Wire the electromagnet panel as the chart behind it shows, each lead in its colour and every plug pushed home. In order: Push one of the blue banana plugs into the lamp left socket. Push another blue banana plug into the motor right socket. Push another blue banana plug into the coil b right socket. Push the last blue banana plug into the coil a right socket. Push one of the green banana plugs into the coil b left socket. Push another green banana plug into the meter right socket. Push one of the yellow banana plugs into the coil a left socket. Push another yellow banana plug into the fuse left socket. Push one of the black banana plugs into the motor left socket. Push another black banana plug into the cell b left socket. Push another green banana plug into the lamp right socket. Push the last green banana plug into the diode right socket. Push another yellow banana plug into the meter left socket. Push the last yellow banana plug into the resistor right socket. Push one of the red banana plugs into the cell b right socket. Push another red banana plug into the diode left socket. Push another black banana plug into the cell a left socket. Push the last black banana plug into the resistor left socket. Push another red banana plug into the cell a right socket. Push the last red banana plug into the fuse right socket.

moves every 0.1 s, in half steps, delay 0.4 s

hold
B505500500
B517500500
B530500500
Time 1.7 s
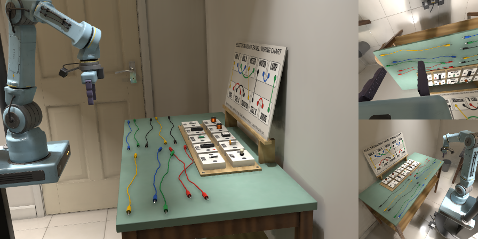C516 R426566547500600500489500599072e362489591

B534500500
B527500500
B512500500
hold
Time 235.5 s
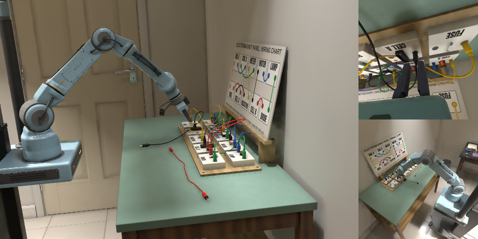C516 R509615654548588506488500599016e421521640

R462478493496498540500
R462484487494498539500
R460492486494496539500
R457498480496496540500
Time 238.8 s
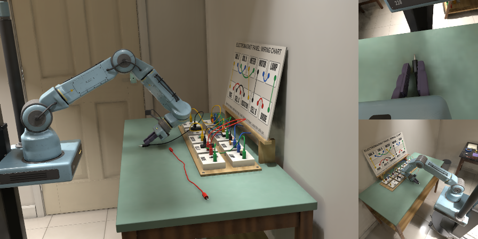C516 R458631624420557482478500597017e441544632

hold
R500502500500500500483
hold
hold
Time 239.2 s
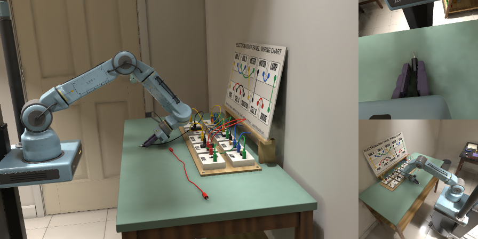C516 R458633624420557482478500597017e442546632

R499502502
hold
hold
hold
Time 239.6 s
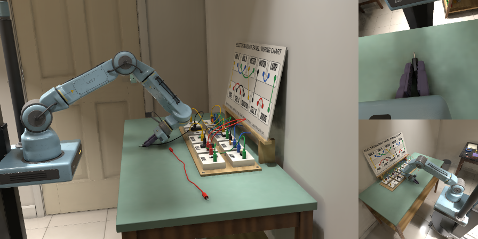C516 R458633624420557481478501597012e442546632

hold
R504490501502500494500e492488507
R510478500504500488500
R517470501505500481500
R527470499506500474500
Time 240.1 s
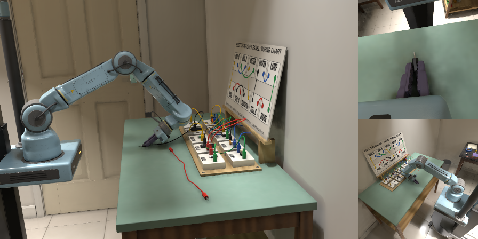C516 R458633624420557481478501597011e442546632

R537466499506502467500
R548462498506502464500
R555462498507500462500
R560462499509500463500
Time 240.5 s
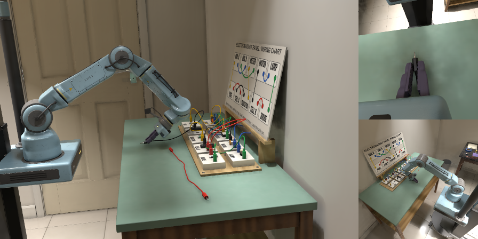C516 R461629624427566483478500597011e440541632

R562464496509502463500
R564466497507502462500
R565468499507500462500
R565472499507500462500
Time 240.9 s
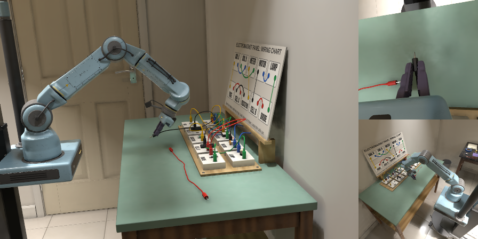C516 R472621624447584488478500598011e434531630

R564478497507502462500
R561480498509502461500
R555484498509502461500
R552488499507500462500
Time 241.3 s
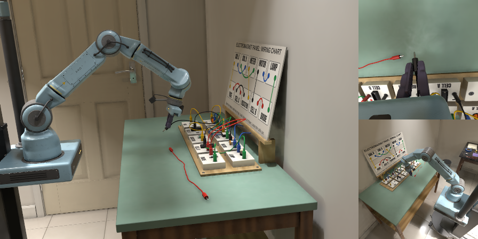C516 R484614623468595493478500598011e430524626

R548492501507500462500
R543498501507502462500
R538502500507502462500
R534506502507500462500
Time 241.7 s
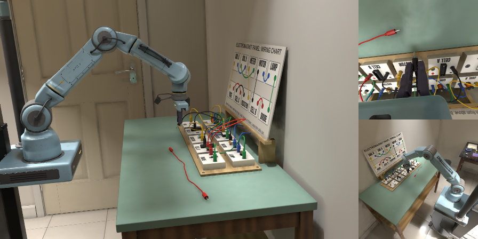C516 R498609623500600500479500598011e427520623

R530510501507500462500
R523514500509500463500
R517516501506500467500
R514518501505502471500
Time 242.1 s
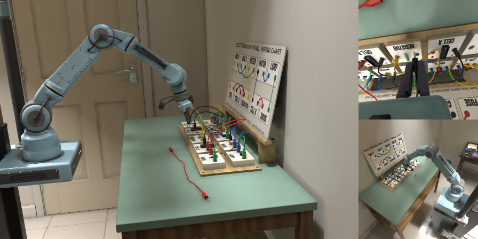C516 R508609623527596505480500598011e425517621

R512522504504500483500
R510526500502500491500
R507522503
R504514501501500498500
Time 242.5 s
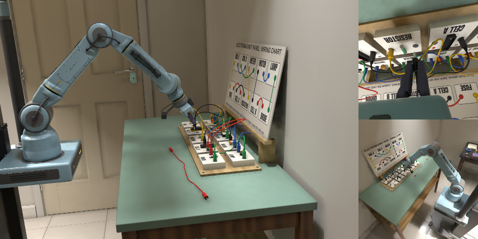C516 R513611623551586510480500598011e424515615

hold
R500502500
hold
hold
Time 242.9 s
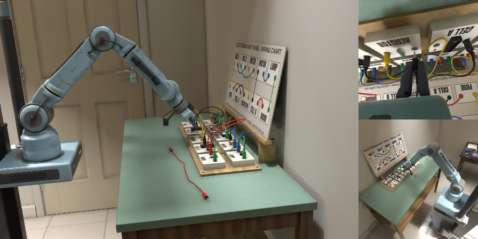C516 R515616624556582511480500598011e428518611

hold
R500506500
R500512500
R504512501
R509504502
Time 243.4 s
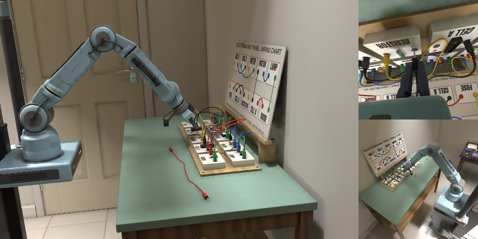C516 R515617624556582511480500598011e428518610

R512500504
R512502504
hold
R503504500
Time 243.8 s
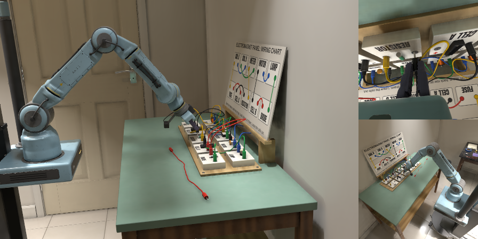C516 R516619624556582511480500598011e429519610

R501506498
R500508500
R500510500
R502510501
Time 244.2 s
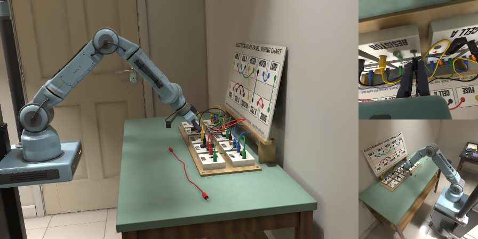C516 R518619624556582511480500598011e430521611

R500508503
hold
hold
hold
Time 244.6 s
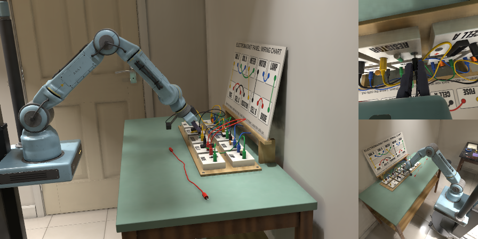C516 R518620624556582511480500598011e431521610

R500514500
R500524500
R500530500
R500534500
R500532500
R500528500
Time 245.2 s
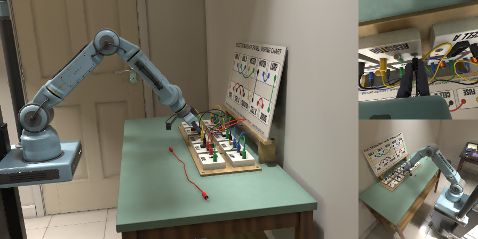C516 R517621624556582511480500598011e432522610

hold
R500526500
R500516500
R500504500
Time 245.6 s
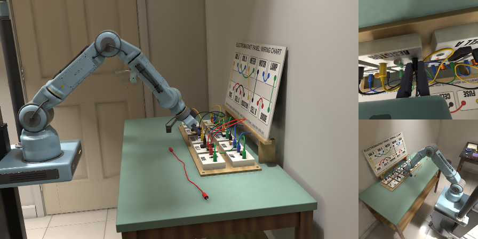C516 R517623624558581511480501598011e433523609

R500502500
hold
hold
R500502500500500500510
R500502500500500500505
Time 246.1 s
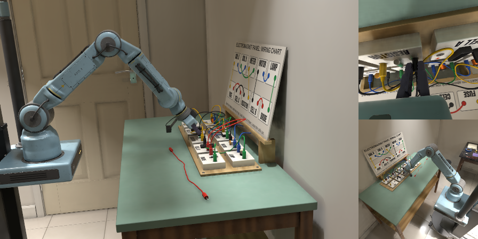C516 R518623624557581511480500598011e432523609

hold
hold
hold
hold
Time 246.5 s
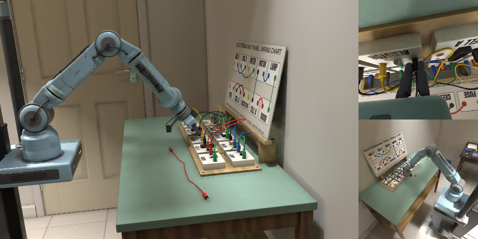C516 R517623624557582511480500598015e433523609

R488484498
R476466498
R464444497500498500500
R460434496499492502500
R463436491499480504500
R470446489498470509505
